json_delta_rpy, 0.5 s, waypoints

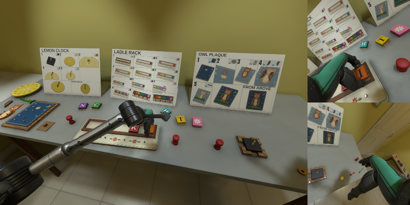R 421 -411 270, -1 0 -100, 69 -72 -1, 96, tips 15 -12 123, 21 106 124, 4 106 125, -13 107 122, -28 104 102. L 507 123 40, 2 -7 -100, -100 -6 -2, 40, tips 15 -18 124, 24 -73 125, 6 -73 125, -10 -42 56, -22 -41 51. Base. Head 11 32. Camera 149 18 494, 75 17 -63, 20 -98 -3

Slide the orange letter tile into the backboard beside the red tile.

{"right": {"position": {"x": 0.1, "y": 0.0, "z": -0.1}, "thumb": {"thumb_x": -0.1, "thumb_y": 0.0, "thumb_z": 0.0}}, "left": {"position": {"x": 0.8, "y": 3.7, "z": -4.4}, "rotation": {"roll": 2.7, "pitch": 2.8, "yaw": 0.1}, "grip": 0.26, "thumb": {"thumb_x": 0.6, "thumb_y": -11.0, "thumb_z": -1.9}, "index": {"index_x": -0.5, "index_y": 5.9, "index_z": -1.0}, "middle": {"middle_x": -0.3, "middle_y": 5.0, "middle_z": -1.2}, "ring": {"ring_x": -0.1, "ring_y": -0.2, "ring_z": -0.2}, "little": {"little_x": 0.3, "little_y": 0.0, "little_z": 0.0}}, "head": {"pan": 0.1, "tilt": -0.1}}
